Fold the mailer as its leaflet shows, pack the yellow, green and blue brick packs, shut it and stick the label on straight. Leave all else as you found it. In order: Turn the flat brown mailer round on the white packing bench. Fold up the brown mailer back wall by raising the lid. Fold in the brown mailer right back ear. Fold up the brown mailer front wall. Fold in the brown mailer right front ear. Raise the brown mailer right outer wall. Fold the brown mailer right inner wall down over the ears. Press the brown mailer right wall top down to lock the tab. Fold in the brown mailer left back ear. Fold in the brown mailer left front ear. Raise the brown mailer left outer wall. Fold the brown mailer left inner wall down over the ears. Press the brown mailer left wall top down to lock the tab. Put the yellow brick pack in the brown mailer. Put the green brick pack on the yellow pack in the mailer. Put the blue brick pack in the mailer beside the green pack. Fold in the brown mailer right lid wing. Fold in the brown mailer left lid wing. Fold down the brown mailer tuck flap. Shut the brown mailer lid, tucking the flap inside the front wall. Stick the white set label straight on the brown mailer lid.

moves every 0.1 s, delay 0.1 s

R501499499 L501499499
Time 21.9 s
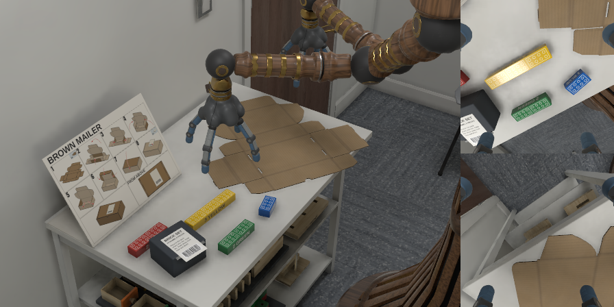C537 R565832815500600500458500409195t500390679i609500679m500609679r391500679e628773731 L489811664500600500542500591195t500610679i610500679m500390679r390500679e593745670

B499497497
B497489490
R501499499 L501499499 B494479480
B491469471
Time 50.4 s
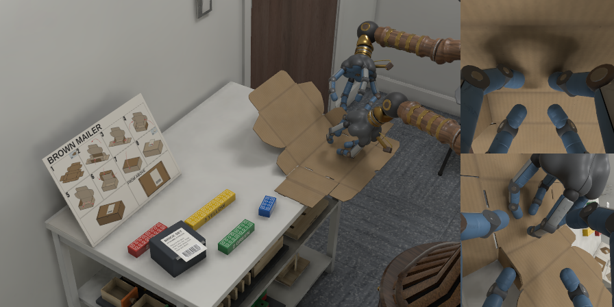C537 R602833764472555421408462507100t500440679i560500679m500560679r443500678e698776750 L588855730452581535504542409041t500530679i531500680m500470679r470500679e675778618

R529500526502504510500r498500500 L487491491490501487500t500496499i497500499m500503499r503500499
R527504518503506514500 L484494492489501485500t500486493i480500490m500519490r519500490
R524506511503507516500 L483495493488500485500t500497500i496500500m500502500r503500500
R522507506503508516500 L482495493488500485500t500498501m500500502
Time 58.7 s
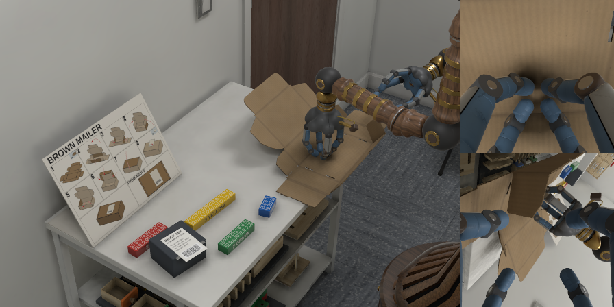C537 R634834762416532456466406496100t500441679i560500679m500560679r441500678e753782711 L572859722500600500514500401021t500520679i519500679m500479679r480500679e644785647

R527508507515511504500 Lm499499501
R526510507514511504500 Li505501502r499501501
R525514507513511503500
R518524505510508502500
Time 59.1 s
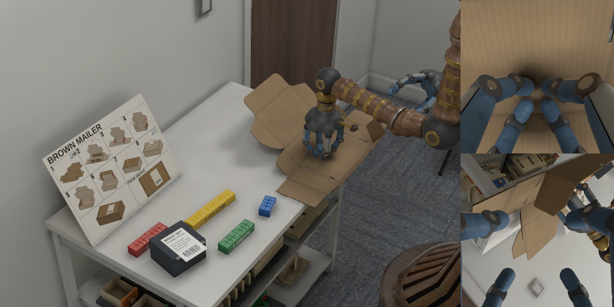C537 R646839767409534477470407480100t500441678i560500679m500560679r441500678e762778699 L572859722500600500514500401021t500520679i519500679m500480679r480500679e643785647

R507534501506505502500
R494536498503503501500
R483530495 Li505500502
R474517494 Lt500505503
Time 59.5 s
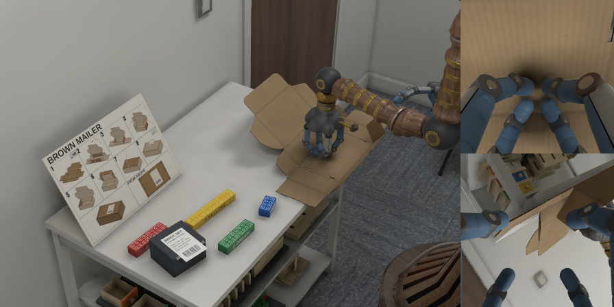C537 R647852768407533486471408475100t500441678i560500679m500560679r441500678e758779700 L572859722499600500514500401021t500521679i520500679m500480679r480500679e643785647

R470504494 Lm499499501
R476490495
R485480496 Lt500505503m499500501
R492471496
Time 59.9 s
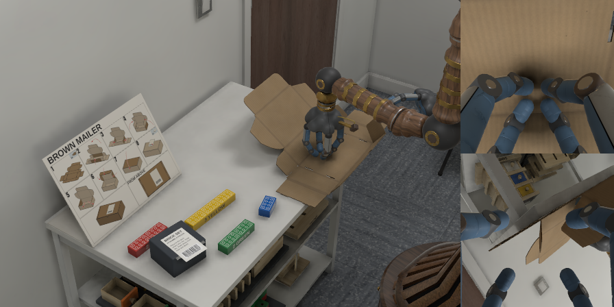C537 R636852766407533487471408475100t500441678i560500679m500560679r441500678e757780701 L572859722500600500514500401021t500520679i520500679m500480679r480500679e643785647

R496466496 Li504500502
R496464494 Lt500505503
R494464492
R491466489 Li503499502
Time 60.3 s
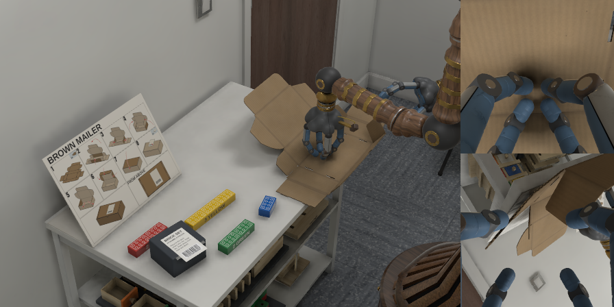C537 R634838764407534487470408475101t500440679i560500679m500560679r441500678e761778697 L572859722500600500514500401021t500520679i521500679m500480679r480500679e643785647

R488468485t500501500
R486470482 Li502500502
R485472480 Lt500505502m499501500r499501500
R483475478t500502500
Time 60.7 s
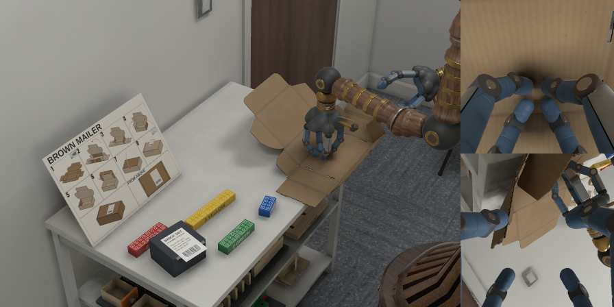C537 R629825757407534487470408475101t500439679i560500679m500560679r441500678e765776693 L572858722500600500514500401021t500520679i521500680m500480680r480500679e643785647

R481478476 Li502499501
R480482474
R479486472t500502500 Lt500504502i502499501m500501500
R479489471
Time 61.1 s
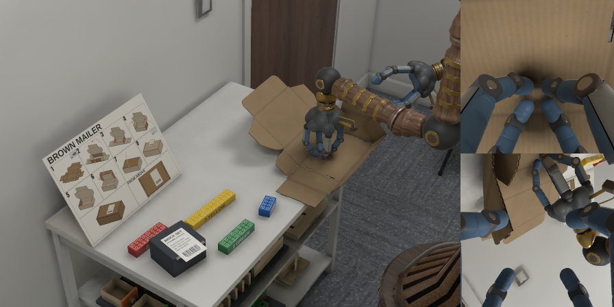C537 R621816747407534487470408475101t500440679i560500679m500560679r441500678e766775691 L572859722500600500514500401021t500520679i520500679m499480679r480501679e643785647

R482491476
R500498499 Li501499501
R519505524 Lr500499500
R528513536 Lt500504502m501501500
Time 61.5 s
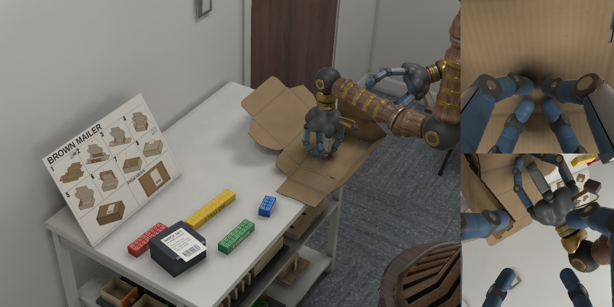C537 R618814742407534487470408474099t500441679i560500679m500560679r441500678e766775691 L572859722500600500514500401020t500520679i520500679m499480679r480501679e643785647

R528519537 Lm501500500
R526525534 Lt500504501m501500499
R522527529 Lr501500499
R513518517t500499500 Li501500501r501500500
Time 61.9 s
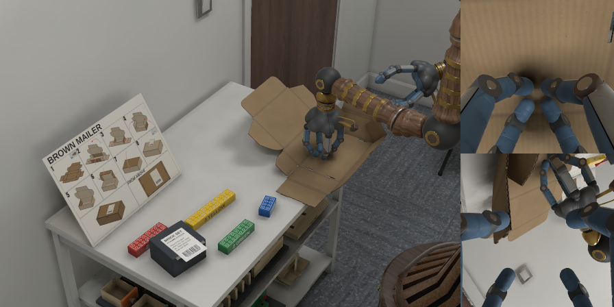C537 R629823758407533486471408475099t500441679i560500679m500560679r441500678e765776695 L572859722500600500514500401020t500520679i520500679m500481679r480500679e643785647

Lt500503502i501500501
hold
hold
R500500499 Lt500503502
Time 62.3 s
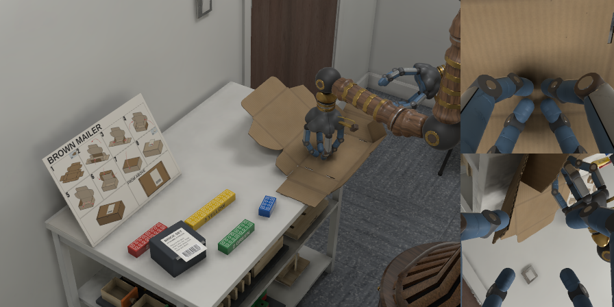C537 R631826761407533487471408475100t500440679i560500679m500560679r441500678e765776696 L572859722500600500514500401020t500520679i520499679m500481678r480500679e643785647

Lm500500501
R500500500 Li501501501
R501500501 L502509499 B500501500
R501500502 L502509500 B499502500
R501500502 L503509501i501501501 B499503500
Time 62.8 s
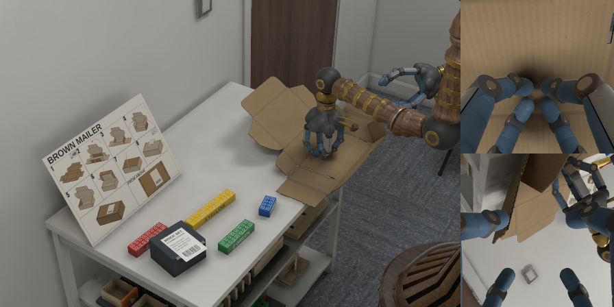C537 R632826761407534487470408475100t500440679i560500679m500560679r441500678e764777695 L572859722500600500514500401019t500520679i520499679m500481679r480500679e643785647

R501499502 L503509502m500499500 B498504500
R502499503 L504509503 B498505500
R502500505 L504509503 B498506500
R503500506 L505509504 B498506499
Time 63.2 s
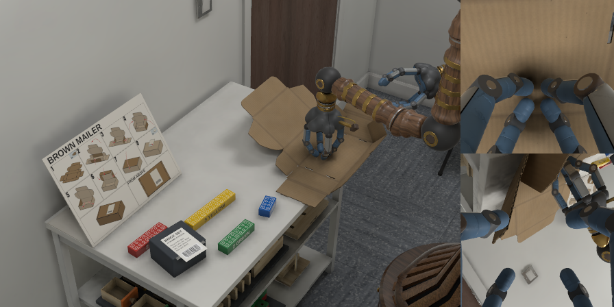C537 R631826761407534487471408475100t500440679i560500679m500560679r441500678e763777694 L572859722500600500514500401020t500520679i520499679m500481679r481500679e641785645

R503500507 L505509505i501502501 B497507499
R504500507 L506509506t500502501 B497508500
R504500507 L507509507r499500500 B497509500
R504499508 L506509507 B496509500
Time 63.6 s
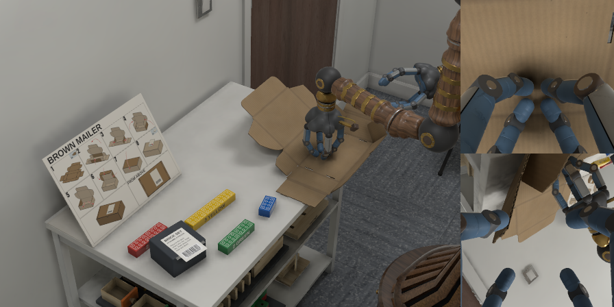C537 R632826761407534487471408475100t500440679i560500679m500560679r441500678e761777692 L572859722500600499514499401020t500520679i520500679m500480679r480500679e639785643

R505500510 L507509508 B496510500
R505500510 L507509509 B496511500
R505500510 L508509510 B496512500
R506500511 L508509510 B495512500
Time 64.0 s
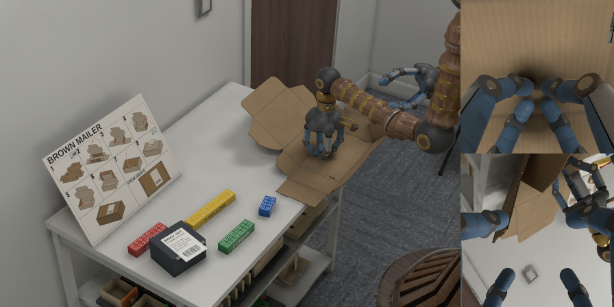C537 R632826761407534487471408475100t500440679i560500679m500560679r441500678e757778689 L572859722500600499514499401020t500520679i520500679m500481679r480500679e635785641

R506500511 L508509511t500501501 B495513500
R506499512 L509509511m499499501 B495513500
R507499513 L509509511 B495514500
R507500513 L509509512t500501501 B494514500
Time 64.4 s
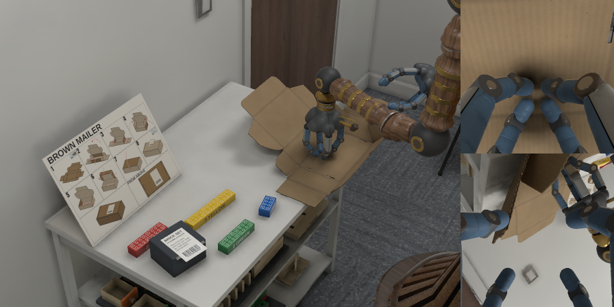C537 R632826761407534487470408475100t500440679i560500679m500560679r441500678e753779686 L572859722500600499514499401020t500520679i520500679m500481679r480500679e631784637

R507500513 L509509513r500500501 B494515499
R507500512 L509509513 B494515499
R507500513 L510509513 B495515500
R507499514 L510509513t500500501r500499500 B494515500
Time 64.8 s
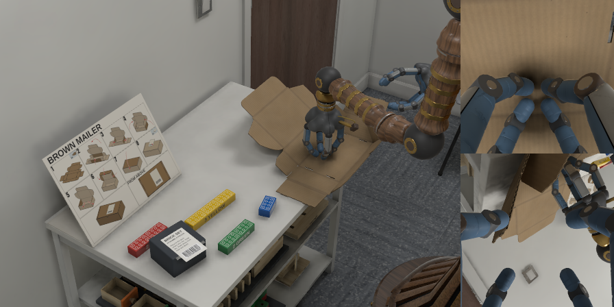C537 R632826761407534487470408475100t500440679i560500679m500560679r441500678e747780682 L572859722500600499514499401020t500520679i520500679m500481679r480500679e626784634

R507499515 L510509514 B494516500
R508500515 L510509514m499498501 B494516500
R508500514 L510509514 B494516500
R508500514 L510509514 B494516500
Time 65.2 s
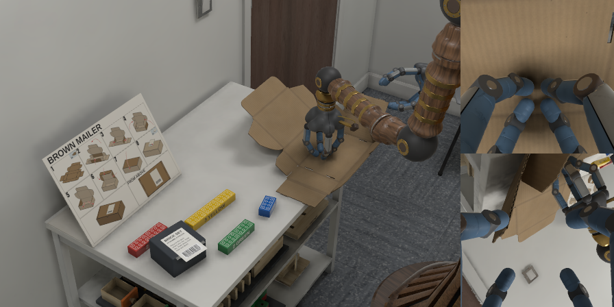C537 R632826761407534487470408475100t500440679i560500679m500560679r441500678e741781679 L572859722500600499514499401020t500520679i520500679m500481679r480500679e620783631

R508500514 L511509515 B494516500
R508499515 L510509515 B494516500
R508499515 L510509514 B494516499
R508500515 L510509514t500499500 B494516499
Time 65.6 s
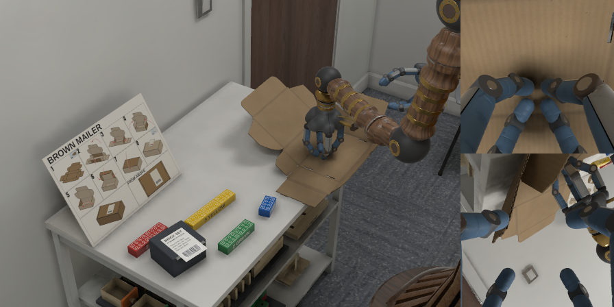C537 R632826761407534487470408475100t500440679i560500679m500560679r441500678e735782675 L572859722500600499514499401020t500520679i520500679m500481679r480500679e615782629

R507500514 L511509514 B494516500
R507500514 L511509515 B494516500
R507499514 L510509514i502502501m499497501 B494515500
R507499514 L510509513 B494515500
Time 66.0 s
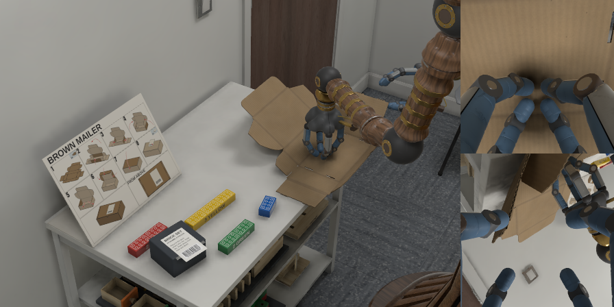C537 R632826761407533487471408475100t500440679i560500679m500560679r441500678e728783673 L572859722500600499514499401020t500520679i519500679m500481679r480500679e610781627

R508500513 L510509513i502501500r500501500 B494515500
R507500513 L510509513m500497501 B495515499
R507500512 L509509512t500500499 B495514500
R506500512 L509509512r499501500 B495513500
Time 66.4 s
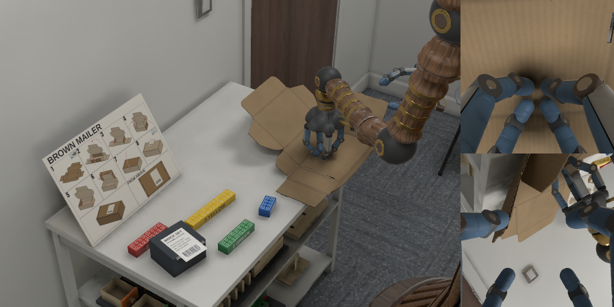C537 R632826761407533487470408475100t500440679i560500679m500560679r441500678e722784671 L572859722500600499514499401020t500520679i520501679m500480678r481500679e605780625

R506499511 L509509512 B495512500
R507499511 L509508511t500499500m500497502 B495512500
R506500510 L509508510i502499502 B495512500
R505500510 L508508509501501499500i502498502 B496511500
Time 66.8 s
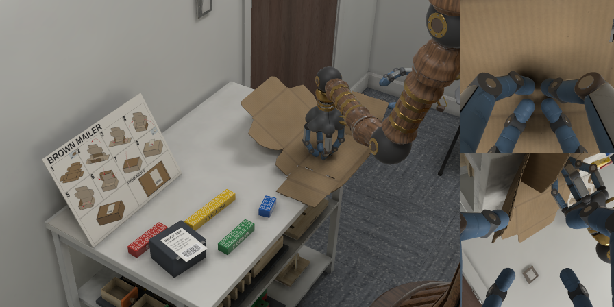C537 R632826761407533487470408475100t500440679i560500679m500560679r441500678e717784669 L572859723500600499514499401019t500520678i520502678m499481678r480501678e601779623

R505499509 L508508508t500500501r500499501 B496511500
R504499509 L507508507 B496510500
R504500507 L507508507i502497502m501496502 B497509499
R504500506 L506509506m501496502r500499501 B497508500
